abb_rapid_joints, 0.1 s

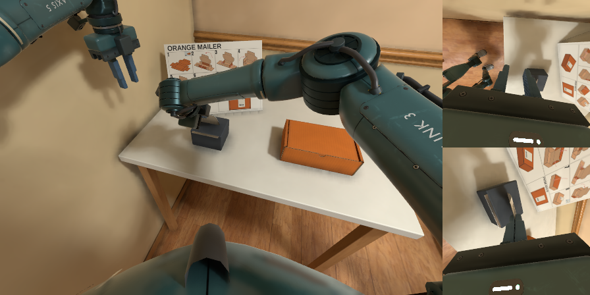R joints 99 -7 -116 66 -117 74 14, 619 27 165, 66 -26 -70, 66 -25 71, 0. L joints 101 21 -89 43 -86 101 -97, 621 227 284, 0 0 -100, 87 -49 1, 30. Torso joints 399. Base. Head -3 46. Camera 110 -4 528, 70 -4 -72, -5 -100 0
T_ROB_R: MoveAbsJ [98.6,-7.0,-116.2,65.8,-117.4,74.4,13.5], vmax, fine, tool0;
T_ROB_R: g_MoveTo 0.1;
T_ROB_L: MoveAbsJ [101.3,21.2,-89.2,43.3,-86.1,100.7,-97.1], vmax, fine, tool0;
T_ROB_L: g_MoveTo 30.2;
Set_torso [399.2];
Set_base [0.0,0.0,0.0];
Set_head [-2.9,45.7];

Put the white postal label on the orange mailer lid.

T_ROB_R: MoveAbsJ [102.1,-3.7,-114.7,70.7,-116.1,76.1,13.2], vmax, fine, tool0;
T_ROB_R: g_MoveTo 0.0;
T_ROB_L: MoveAbsJ [101.4,21.1,-89.2,43.3,-86.1,100.7,-97.1], vmax, fine, tool0;
